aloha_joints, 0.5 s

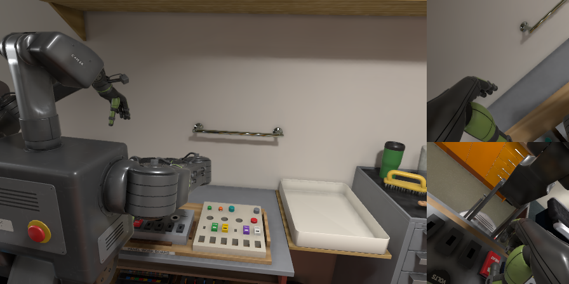R joints 74 5 -96 74 108 -96 -117, 358 13 74, 3 0 -100, -99 -14 -3, 25, tips 16 20 106, 16 75 108, 6 43 74, -10 40 66, -21 39 60. L joints 103 36 -69 97 71 -98 55, 527 149 427, 0 0 -100, -100 0 0, 96, tips 15 12 123, 21 -106 124, 4 -106 125, -13 -107 122, -28 -104 102. Torso joints 463. Base. Camera -393 -434 681, 93 20 -31, 22 -98 3
[1.790, 0.635, -1.201, 1.689, 1.245, -1.711, 0.968, 1.00, 0.015, 0.012, 0.123, 0.021, -0.106, 0.124, 0.004, -0.106, 0.125, -0.013, -0.107, 0.122, -0.028, -0.104, 0.102, 1.291, 0.080, -1.671, 1.298, 1.877, -1.668, -2.047, 0.26, 0.016, 0.020, 0.106, 0.016, 0.075, 0.108, 0.006, 0.043, 0.074, -0.010, 0.040, 0.066, -0.021, 0.039, 0.060, 0.463, 0.000, 0.000, 0.000]

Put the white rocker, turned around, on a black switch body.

[1.796, 0.634, -1.199, 1.692, 1.248, -1.717, 0.972, 1.00, 0.015, 0.012, 0.123, 0.021, -0.106, 0.124, 0.004, -0.106, 0.125, -0.013, -0.107, 0.122, -0.028, -0.104, 0.102, 1.296, 0.352, -1.611, 1.463, 1.954, -1.543, -1.799, 0.28, 0.016, 0.018, 0.107, 0.016, 0.075, 0.108, 0.006, 0.043, 0.074, -0.010, 0.040, 0.066, -0.021, 0.039, 0.059, 0.462, 0.000, 0.000, 0.000]
